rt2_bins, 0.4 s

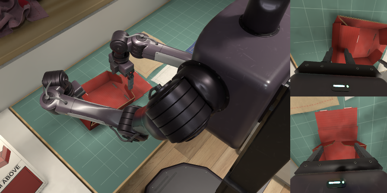R 507 -37 78, 0 0 -100, -99 13 0, 103. L 536 182 70, -1 -26 -97, -11 -96 26, 38. Base. Camera -75 503 979, 39 -47 -79, -74 -67 3

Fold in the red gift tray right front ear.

0 128 128 128 128 128 128 15 129 129 130 113 133 126 171 128 128 128
